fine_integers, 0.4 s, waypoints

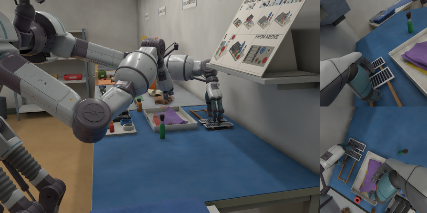R 650 285 196, -10 90 -43, 28 -39 -88, 28, tips 21 34 153, 30 82 154, 6 82 155. L 875 350 40, 1 -2 -100, -35 94 -2, 64, tips 22 -16 154, 30 -100 154, 6 -101 155. Base. Camera 847 -1097 455, -16 96 -25, 99 16 -2
65028,28491,19616,-19869,-3458,-837,2788,2110,3372,15303,2987,8186,15434,615,8214,15472,87475,35002,4015,-5542,30851,-282,6448,2153,-1550,15361,2992,-9994,15438,582,-10081,15500,0,0,0

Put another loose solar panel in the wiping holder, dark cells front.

64959,28488,19563,-19900,-3599,-818,2792,2111,3432,15306,2982,8158,15468,617,8232,15479,87443,35200,3015,-5414,30794,-452,6481,2166,-1591,15361,2987,-10055,15438,586,-10089,15498,47,27,5
